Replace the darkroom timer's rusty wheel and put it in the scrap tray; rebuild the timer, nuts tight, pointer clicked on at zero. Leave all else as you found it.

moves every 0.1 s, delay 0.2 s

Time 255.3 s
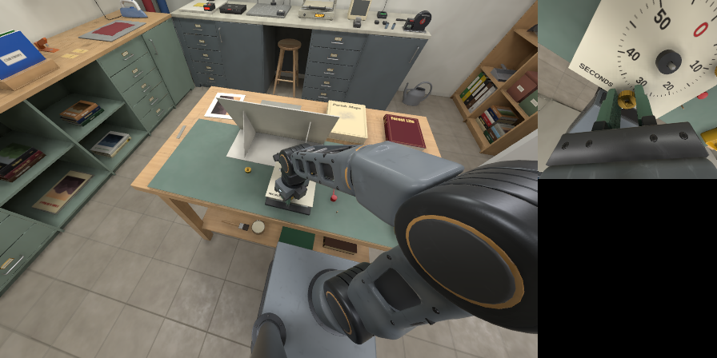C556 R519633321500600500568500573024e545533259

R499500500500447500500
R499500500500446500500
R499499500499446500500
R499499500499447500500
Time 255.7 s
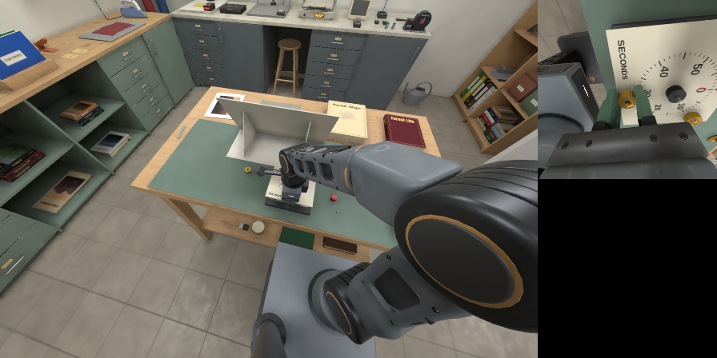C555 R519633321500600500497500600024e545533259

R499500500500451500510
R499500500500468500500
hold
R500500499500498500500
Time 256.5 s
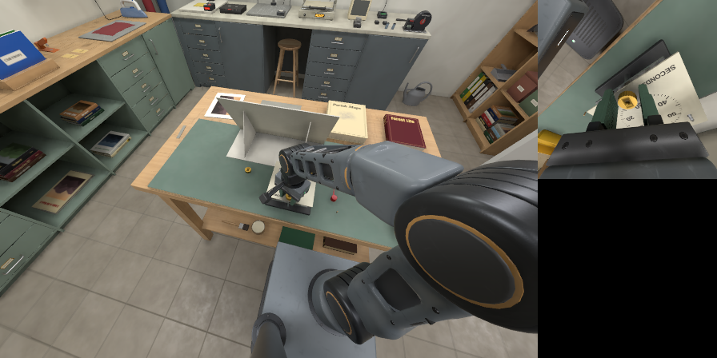C556 R519633321500600500427500569034e545533259

hold
R500500500500521500500
R500500500500542500500
R500499500500551500500
R500499500500551500500
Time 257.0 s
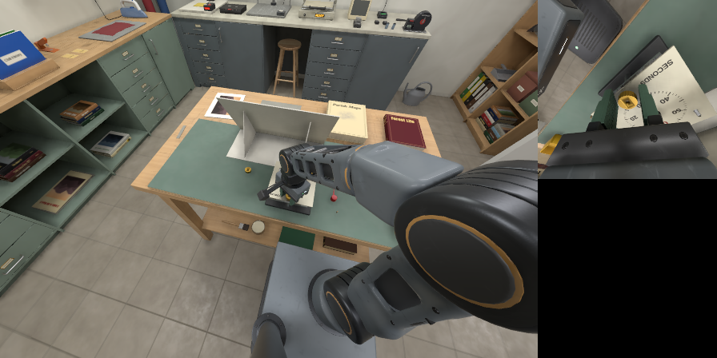C556 R519633321500600500451500587034e545533259

R500500501500551500500
R500500501500552500500
R500500500501552500500
R500500500501551500500
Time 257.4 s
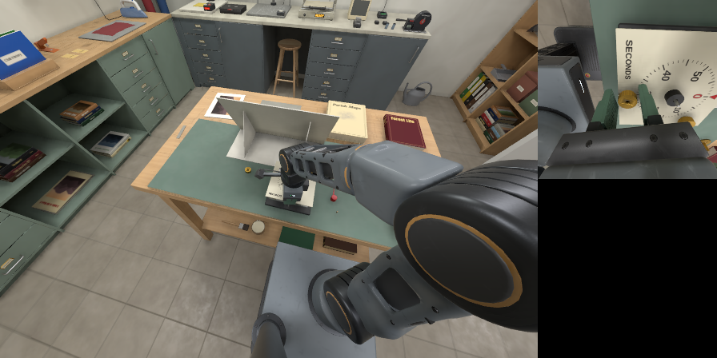C556 R519633321500600499524501597034e545533259

R500500500500551500500
R500500500500552500500
R500500500500551500500
R500500500500551500500
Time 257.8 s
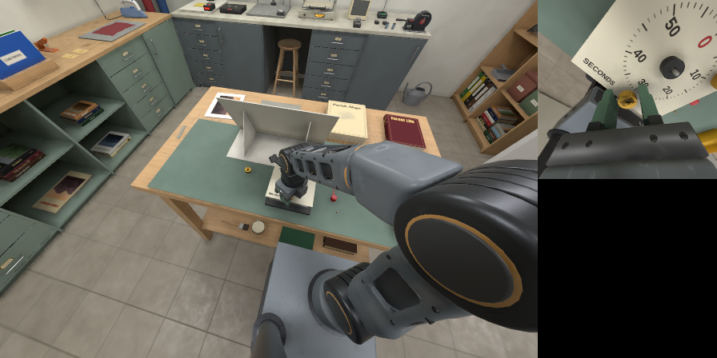C556 R519633321500600500584500554034e545533259

R500500500500551500500
R500500500501551500500
R500500500501551500500
R500500500500552501500
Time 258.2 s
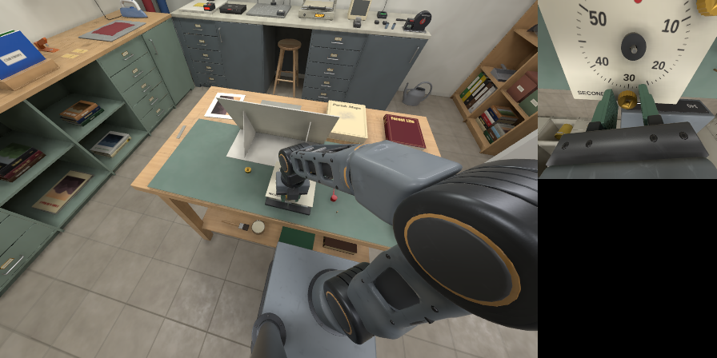C555 R519633321500600500598500481034e545533259

R500500500500552501500
R500500500500551500500
R500500500500551500500
R500500500500551500500
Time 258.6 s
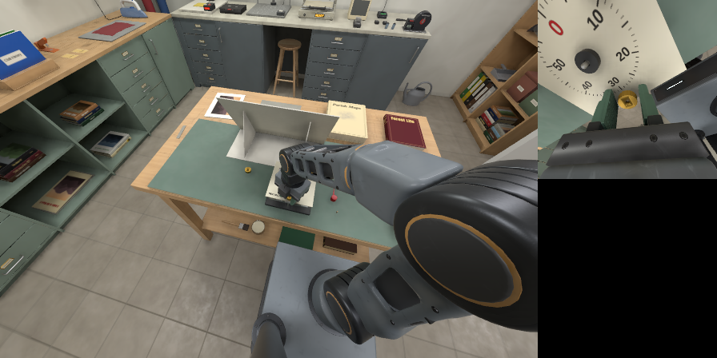C555 R519633321500600500558500419034e545533259

R500500500500551500500
R500500500500549500486
R500500500500538500500
R500499500501525500500
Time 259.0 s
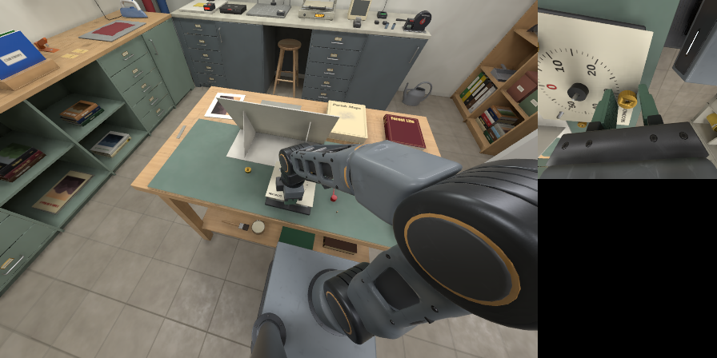C556 R519633321500600499488499401034e545533259

R500499500501513500500
R500500500500500500500
R500500500500478500500
R500500500500458500500
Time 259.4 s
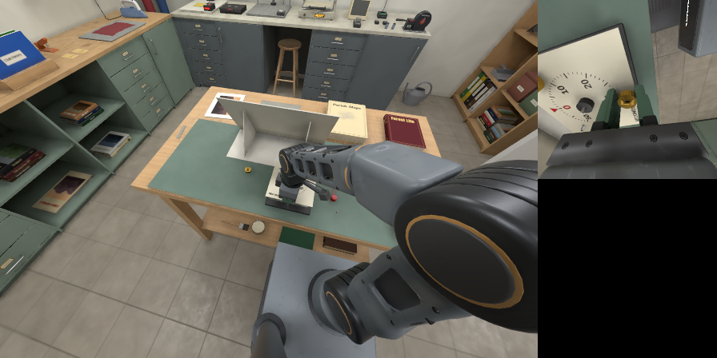C555 R519633321500600500467500406026e545533259

R500500500500449500500
R500500500500447500500
R500500500500447500500
R500500500500447499500
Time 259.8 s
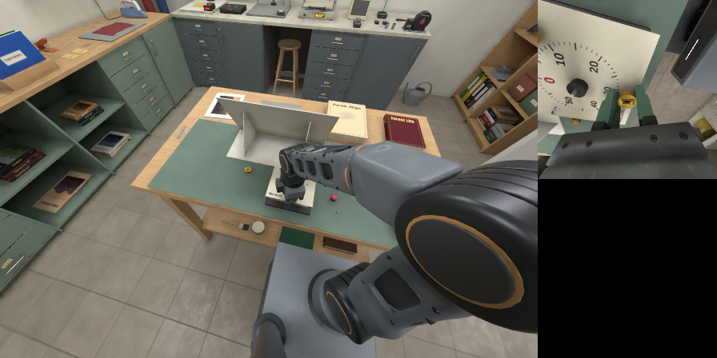C555 R519633321500600500534500406026e545533259

R500500500500447499500
R500500500499448500500
R500500500499447500500
R500500500500446500500
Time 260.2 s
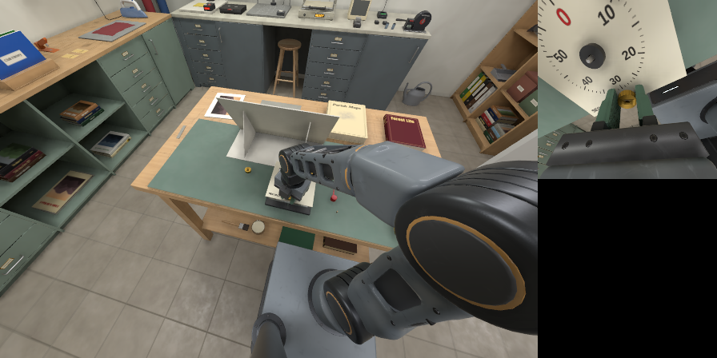C555 R519633321500600500585500448026e545532259

R500500500500447500500
R500500500500447499500
R500500500500447499500
R500500500500447500500
